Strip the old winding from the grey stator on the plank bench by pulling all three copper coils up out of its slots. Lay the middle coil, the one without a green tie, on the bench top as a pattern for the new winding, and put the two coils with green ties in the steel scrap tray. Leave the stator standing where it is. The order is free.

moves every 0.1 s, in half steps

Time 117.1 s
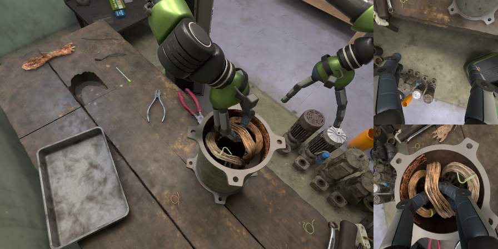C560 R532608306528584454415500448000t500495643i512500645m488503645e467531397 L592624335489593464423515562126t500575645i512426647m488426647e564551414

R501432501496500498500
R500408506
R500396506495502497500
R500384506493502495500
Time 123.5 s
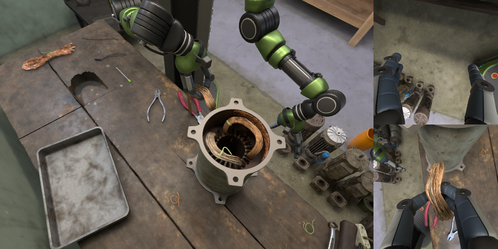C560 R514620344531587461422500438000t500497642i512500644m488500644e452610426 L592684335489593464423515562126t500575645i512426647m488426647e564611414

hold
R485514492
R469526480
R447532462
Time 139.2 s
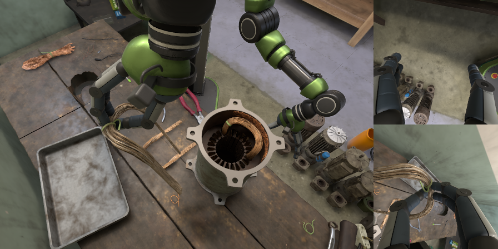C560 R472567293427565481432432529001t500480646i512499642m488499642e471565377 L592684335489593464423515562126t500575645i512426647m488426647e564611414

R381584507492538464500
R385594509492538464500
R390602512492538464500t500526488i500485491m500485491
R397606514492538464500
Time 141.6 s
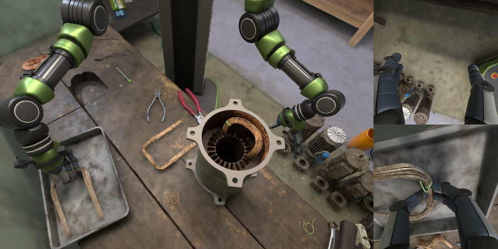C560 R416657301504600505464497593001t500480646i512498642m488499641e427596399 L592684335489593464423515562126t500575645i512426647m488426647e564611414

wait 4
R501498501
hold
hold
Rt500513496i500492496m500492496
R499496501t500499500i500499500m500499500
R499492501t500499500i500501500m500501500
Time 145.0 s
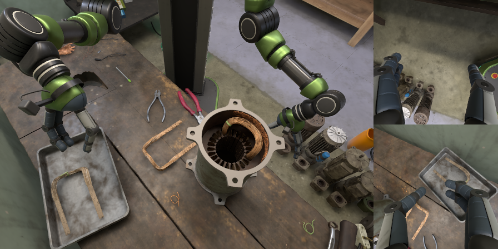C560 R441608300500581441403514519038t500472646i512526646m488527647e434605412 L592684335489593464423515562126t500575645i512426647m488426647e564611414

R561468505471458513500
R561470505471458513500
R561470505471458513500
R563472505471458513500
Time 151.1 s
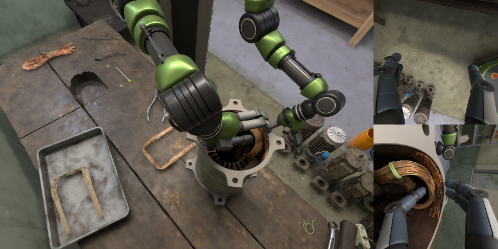C560 R544610309585548521546412514038t500472646i512527646m488527647e471569379 L592684335489593464423515562126t500575645i512426647m488426647e564611414

R519502512
hold
R501498504
hold
hold
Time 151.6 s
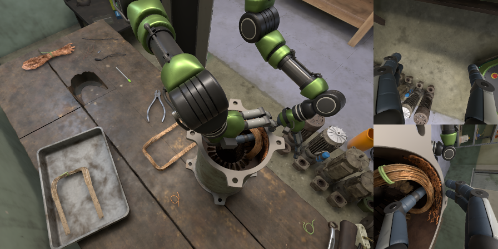C560 R546610310585549521547413514038t500472646i512527646m488527647e472569380 L592684335489593464423515562126t500575645i512426647m488426647e564611414

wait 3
R497496503
hold
hold
R497492503
R498486504
R498478504502500496500
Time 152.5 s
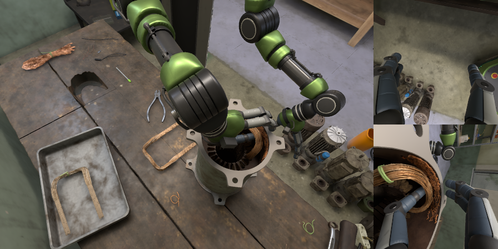C560 R546609310585548521547413514038t500472646i512527646m488527647e472569380 L592684335489593464423515562126t500575645i512426647m488426647e564611414

R498474504502498493500
R498470504502496490500
R498468504502494487500
R498468504504492486500t500505499
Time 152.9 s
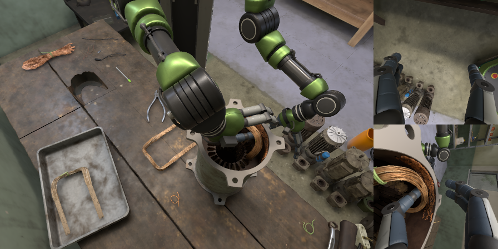C560 R546606310587544523542410513046t500463647i512527646m488527647e472569379 L592684335489593464423515562126t500575645i512426647m488426647e564611414

R498468504504492486500t500509498
R497468503502492487500t500514497
R497470503502494490500t500518497
R494472503500496492500t500523496
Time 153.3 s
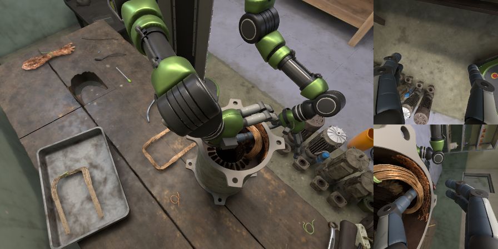C560 R546603310588537528535407512055t500455647i512527646m488527647e471567378 L592684335489593464423515562126t500575645i512426647m488426647e564611414

R493474501500498494500t500527496
Rt500532495
Rt500535493
Rt500539492
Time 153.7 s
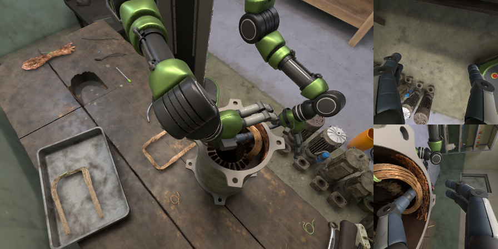C560 R545603309589535529533406512056t500454647i512527646m488527647e470566377 L592684335489593464423515562126t500575645i512426647m488426647e564611415

Rt500542490
Rt500545489
Rt500546487
hold
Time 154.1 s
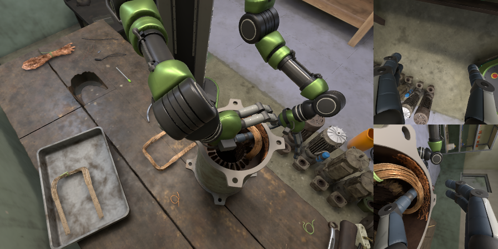C560 R545603309589535529533406512053t500456647i512527646m488527647e470566377 L592684335489593464423515562126t500575645i512426647m488426647e564611415

R498476504
R497476505
R497498508
Rt500510496
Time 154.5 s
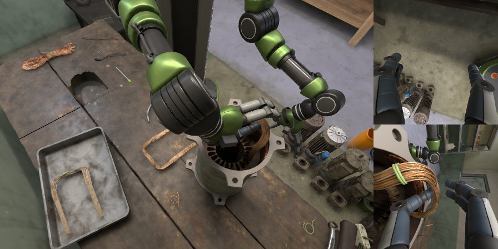C560 R545600309589535528533406513018t500492638i512527646m488527647e470565377 L592684335489593464423515562126t500575645i512426647m488426647e564611414

R498502504t500504499
Rt500499501
Rt500495503
Rt500492503
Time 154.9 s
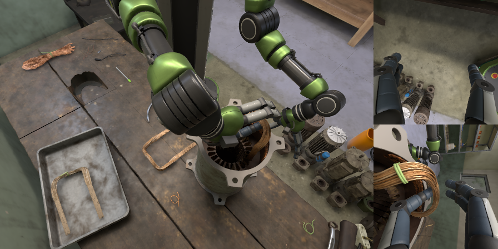C560 R545600309589536528533407513020t500489640i512527646m488527647e470565377 L592684335489593464423515562126t500575645i512426647m488426647e564611414

Rt500490504
Rt500490503
Rt500489503
Rt500492502
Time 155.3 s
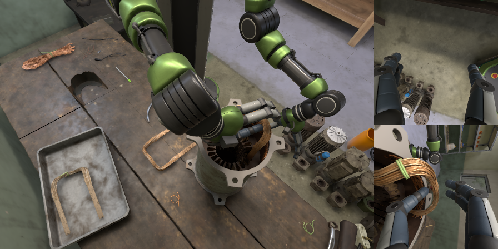C560 R545600309589536529533407513034t500476645i512527646m488527647e470565377 L592684335489593464423515562126t500575645i512426647m488426647e564611414

R497500505
hold
R497500505t500499500
Rt500499500
hold
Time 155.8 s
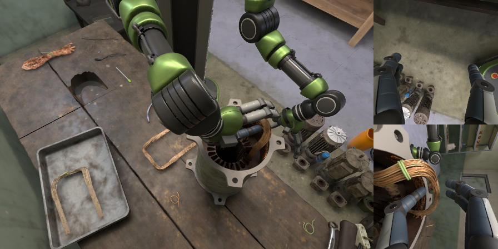C560 R545600310589536529534407513037t500472646i512527646m488527647e470566377 L592684335489593464423515562126t500575645i512426647m488426647e564611414

R497498503
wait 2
R497490503
R498482504
R498476504
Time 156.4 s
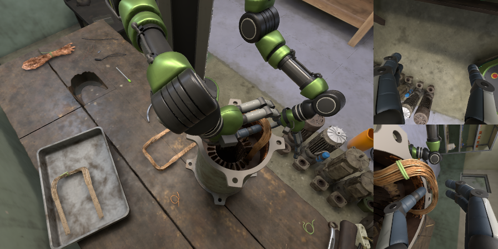C560 R545599310589536528534407513038t500472646i512527646m488527647e470565377 L592684335489593464423515562126t500575645i512426647m488426647e564611414

R498478504
R498484504
hold
hold
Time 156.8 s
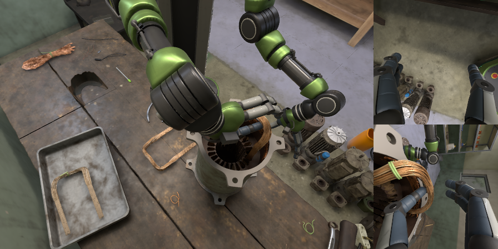C560 R545597310589536529534407513038t500472646i512527646m488527647e470565377 L592684335489593464423515562126t500575645i512426647m488426647e564611414

hold
hold
hold
R500496503
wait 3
Ri500491500m500491500
Ri500488500m500488499
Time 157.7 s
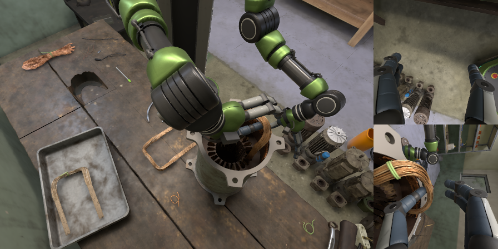C560 R545597310589536529534407513036t500472646i512525646m488525647e470565377 L592684335489593464423515562126t500575645i512426647m488426647e564611414

Ri500488499m500488499
Ri500487498m500487498
Ri500487497m500487497
Ri500489497m500489497
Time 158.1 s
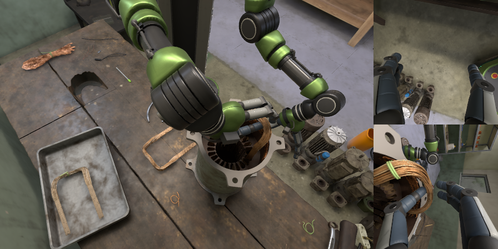C560 R545597310589536529534407513018t500472646i512507644m488508644e470565377 L592684335489593464423515562126t500575645i512426647m488426647e564611414

Rm500493498
Ri500497499
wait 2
R497496503t500505500i500502504m500503504
R497492503
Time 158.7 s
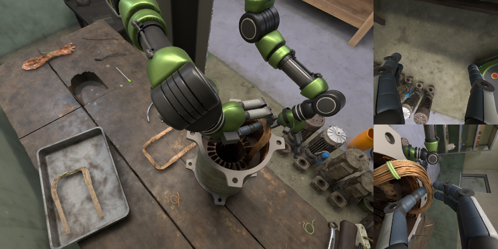C560 R545597310589536529534407513014t500473646i512504644m488504644e470565377 L592684335489593464423515562126t500575645i512426647m488426647e564611414

R497486503500500497500t500505500i500501503m500501503
R497480503502500496500t500503499i500501500m500501500
R497472503502500493500t500511496i500494496m500494496
R497462503503500489500t500521492i500487493m500487493
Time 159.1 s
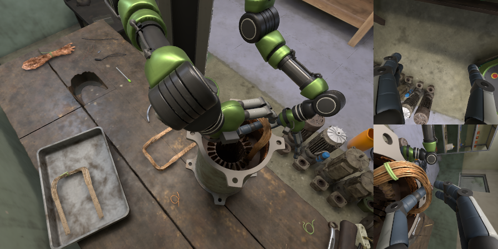C560 R545595309589534529532406512014t500473646i512504646m488504645e470565377 L592684335489593464423515562126t500575645i512426647m488426647e564611414

R496450504504500486500t500529488i500483491m500484491
R496438504504500483500t500524489i500488493
R492428500504506483500t500524490i500487493m500488494
R486418494505512485500t500523490
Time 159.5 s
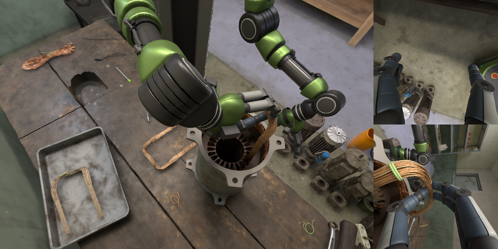C560 R545586309592526529525404510003t500480644i512500643m488500643e468565376 L592684335489593464423515562126t500575645i512426647m488426647e564611414

R479408489504524483500
R472404487505532479500i500486492m500486492
R467406487504538475500
R464414489503540473500
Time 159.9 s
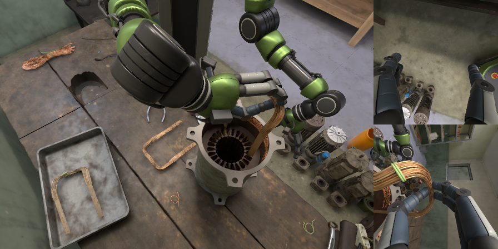C560 R541572306598516515516401504003t500480644i512500644m488500644e464571378 L592684335489593464423515562126t500575645i512426647m488426647e564611414

R464432492501538475500
R468450497500534476500
R477470499501524483500
Rt500521491i500485492
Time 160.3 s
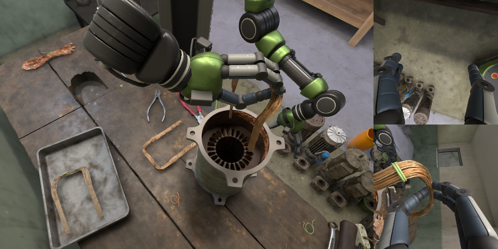C560 R537563305600505497505400502003t500481644i512500644m488500644e460579383 L592684335489593464423515562126t500575645i512426647m488426647e564611414

R494492503
hold
hold
hold
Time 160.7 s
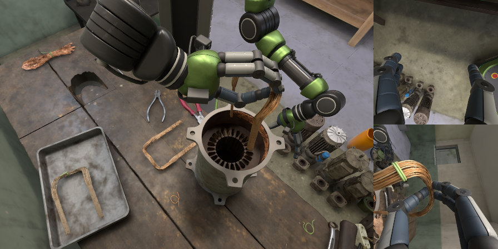C560 R536562304600502493502400501003t500480644i512500644m488500644e460580384 L592684335489593464423515562126t500575645i512426647m488426647e564611414

R496496504507508496500
R491494505515514492500
R487494504522524488500
R483492505528528486500
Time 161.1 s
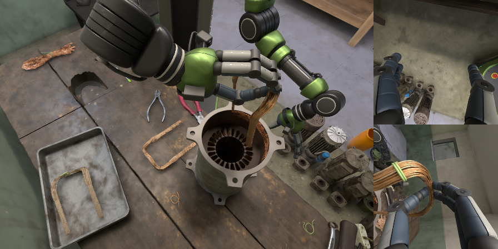C560 R535561304599499485498400493003t500481644i512500644m488500644e459582386 L592684335489593464423515562126t500575645i512426647m488426647e564611414

R478492506532532485500
R477492507534534483500
R471496507535536482500
R470498508535536482500t500520492i500485491m500485491
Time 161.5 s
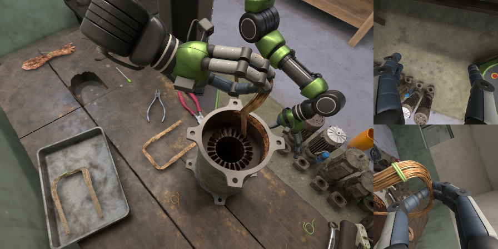C560 R531560304594495466486404477003t500480644i512500644m488500644e457589391 L592684335489593464423515562126t500575645i512426647m488426647e564611414

R466498507535534482500
R464500508535534482500
R460500509534534483500
R457502509534536483500
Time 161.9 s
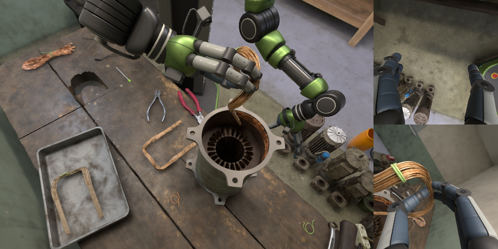C560 R525561305585494447471412463003t500480644i512500644m488500644e455594397 L592684335489593464423515562126t500575645i512426647m488426647e564611414

R456502510535534482500
R454506509536534484500
R451506509536534484500
R450508510536536484500
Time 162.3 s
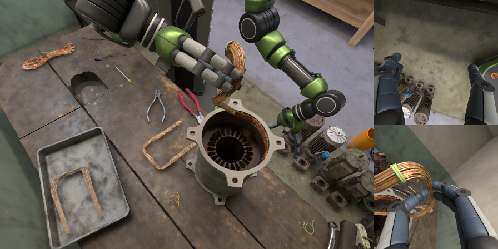C560 R519562305574499433458421455003t500480644i512500644m488500644e453599403 L592684335489593464423515562126t500575645i512426647m488426647e564611414

R447510510535536482500
R447510510535536482500
R446510508534536483500
R444510510534534483500
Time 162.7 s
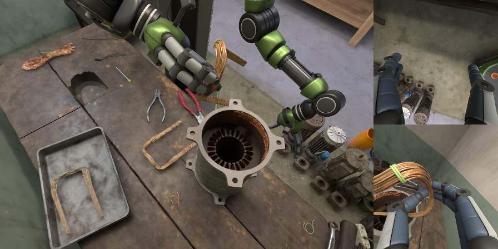C560 R509564306558508419440437451003t500480644i512500644m488500644e451602408 L592684335489593464423515562126t500575645i512426647m488426647e564611414

R444512510535534482500
R441514509535536482500
R441516509535536482500i500485491m500484490
R439514509535536482500
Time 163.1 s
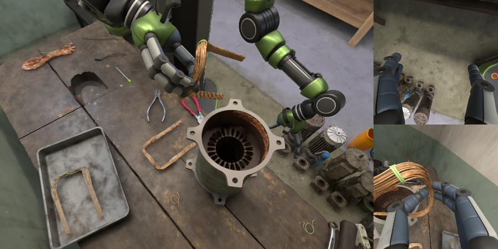C560 R500567307543519412425453453002t500480644i512500644m488500644e449604412 L592684335489593464423515562126t500575645i512426647m488426647e564611414

R439516509535536482500
R439518509536536484500
R439518509535536485500
R437520511535536485500
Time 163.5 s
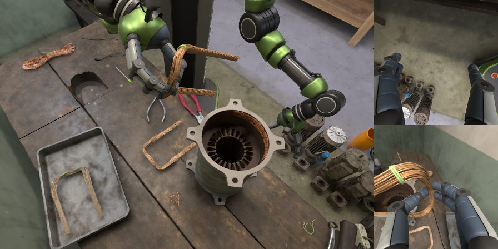C560 R490570308528534410413468462002t500480644i512500644m488500644e448605413 L592684335489593464423515562126t500575645i512426647m488426647e564611414

R437520511534536483500
R436522509535536482500
R436524509535536482500
R436524509535536482500
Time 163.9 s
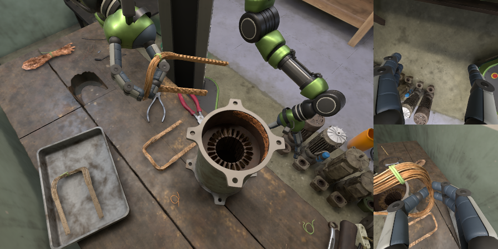C560 R480575309514549414405483475003t500480644i512500644m488500644e446605414 L592684335489593464423515562126t500575645i512426647m488426647e564611414

R436526509535536482500
R437526508534536483500
R437528508535536485500
R437530508535536485500
